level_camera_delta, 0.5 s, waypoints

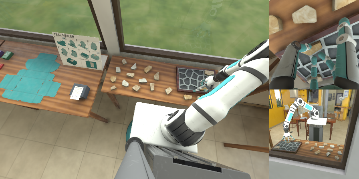R 613 839 376, 0 100 0, -5 0 100, 31, tips 0 -26 146, 99 -32 141, 13 18 146, -13 18 146, -100 -32 140. Base. Camera 895, 0 92 39, 100 0 0

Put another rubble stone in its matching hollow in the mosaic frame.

R388478506500550500522t500492500i513495490m508510500r493509500l489497491 B500500500
